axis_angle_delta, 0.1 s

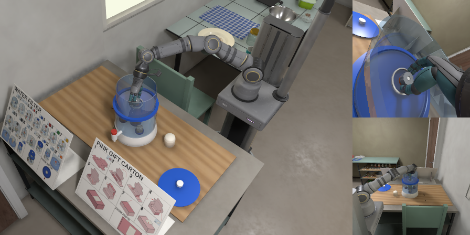R 544 -344 232, 0 0 -100, 97 23 0, 40, tips 12 13 104, 20 65 106, 6 66 105. Base. Camera 1317 350 1317, -57 -34 -75, -61 78 11

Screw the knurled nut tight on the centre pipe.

position: 0.0 0.0 0.0; rotation: 0.42 0.45 -0.79 0.1; gripper: 3.2; thumb: 0.0 0.5 0.0; index: 0.0 -0.5 0.0; middle: 0.0 -0.5 0.0
base: 0.0 0.0 0.0
